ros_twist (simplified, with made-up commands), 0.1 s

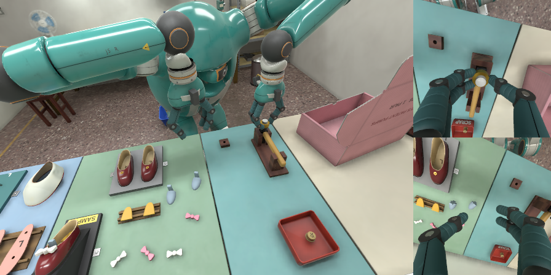R 368 -214 182, -1 0 -100, -2 100 0, 50, tips 0 -34 145, 12 33 147, -12 33 146. L 408 26 105, 1 -1 -100, 26 97 0, 20, tips 0 18 144, 12 -19 146, -12 -19 146. Base. Camera 727 -362 507, -65 33 -69, 54 84 -10

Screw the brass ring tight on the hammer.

right_twist: {linear: {x: 0.000, y: 0.000, z: 0.000}, angular: {x: 0.00, y: 0.00, z: 0.00}}
right_gripper: {position: 0.050}
right_thumb: {thumb_x: 0.000, thumb_y: 0.000, thumb_z: 0.000}
right_index: {index_x: 0.000, index_y: 0.000, index_z: 0.000}
right_middle: {middle_x: 0.000, middle_y: 0.000, middle_z: 0.000}
left_twist: {linear: {x: 0.000, y: 0.000, z: 0.000}, angular: {x: 0.00, y: 0.00, z: -0.56}}
left_gripper: {position: 0.004}
left_thumb: {thumb_x: 0.000, thumb_y: 0.043, thumb_z: 0.030}
left_index: {index_x: 0.000, index_y: -0.034, index_z: 0.021}
left_middle: {middle_x: 0.000, middle_y: -0.036, middle_z: 0.020}
cmd_vel: {linear: {x: 0.000, y: 0.000}, angular: {z: 0.00}}
